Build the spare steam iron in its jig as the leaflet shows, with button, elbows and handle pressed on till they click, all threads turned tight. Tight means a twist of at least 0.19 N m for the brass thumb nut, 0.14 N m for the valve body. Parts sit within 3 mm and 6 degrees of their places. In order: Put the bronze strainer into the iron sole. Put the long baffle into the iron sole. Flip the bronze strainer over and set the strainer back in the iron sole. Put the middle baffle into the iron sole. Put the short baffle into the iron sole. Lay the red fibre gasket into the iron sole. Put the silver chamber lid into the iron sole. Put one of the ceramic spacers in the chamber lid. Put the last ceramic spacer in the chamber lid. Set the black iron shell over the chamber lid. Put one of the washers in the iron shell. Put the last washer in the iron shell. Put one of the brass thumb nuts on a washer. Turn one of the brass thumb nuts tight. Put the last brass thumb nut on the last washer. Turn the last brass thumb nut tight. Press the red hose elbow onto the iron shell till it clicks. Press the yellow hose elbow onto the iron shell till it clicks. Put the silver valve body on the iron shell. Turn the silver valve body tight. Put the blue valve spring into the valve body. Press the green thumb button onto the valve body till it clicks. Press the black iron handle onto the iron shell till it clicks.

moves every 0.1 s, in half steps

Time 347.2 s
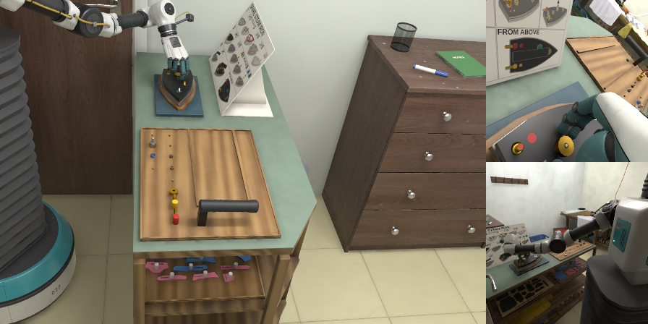C537 R472726664500600500558500418035t514521624i524571625m505572625r490541559l478541553e397670630

Rl500500503
Rr500499505l500500503
Rr500500502l500500502
Rt500501501r500500502
Rl500500501
Rl500500501
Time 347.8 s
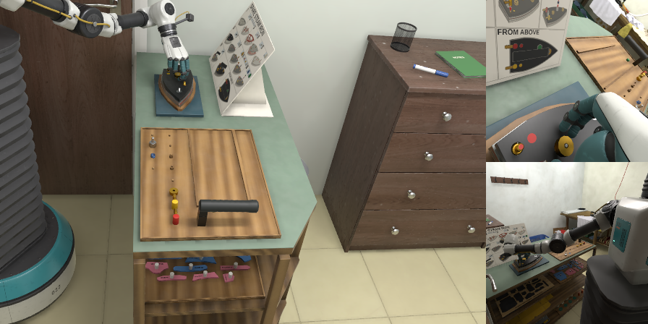C537 R472726664500600500558500418036t515522625i523572625m506572625r490540566l478540558e397670630

R497486497
R497470497
R496448495500498500500
R495430494502492499500l501499501
R494432484502480499500
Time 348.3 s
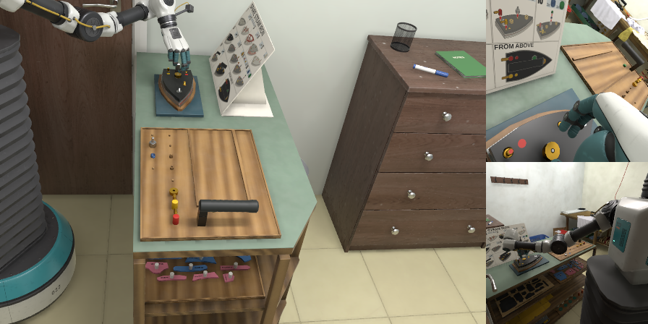C537 R472716663500600501561501421035t515522625i523572625m506572625r490540566l479539559e397673628

R491456474500464500500
R489480465498452501500
R487492461500444500500
R489496459500442500500
R486496459500442500500
